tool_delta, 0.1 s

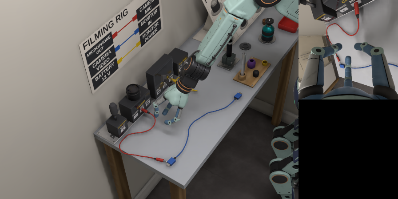R -58 1218 1055, -53 84 -11, 84 54 10, 37, tips 0 -26 146, 23 13 146, -23 13 146. Base. Camera 1309, -7 73 68, 100 9 0

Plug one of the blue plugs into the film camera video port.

R480513496502483479501t500500500i500501500m500500500 B500500500
